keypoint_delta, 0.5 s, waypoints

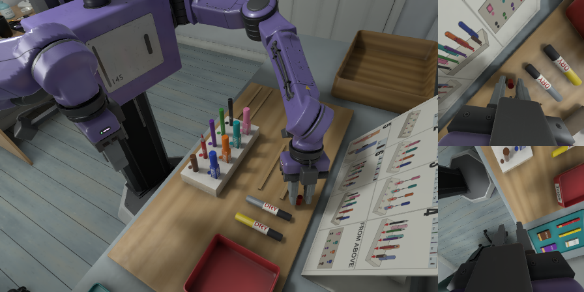R -230 384 326, 0 100 0, 70 0 -72, 25. L 152 571 335, 1 97 -26, -100 0 -5, 25. Base. Camera 610, -6 74 67, 100 7 0

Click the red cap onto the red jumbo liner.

R500500500 L500502500524501501475501499 B500500500
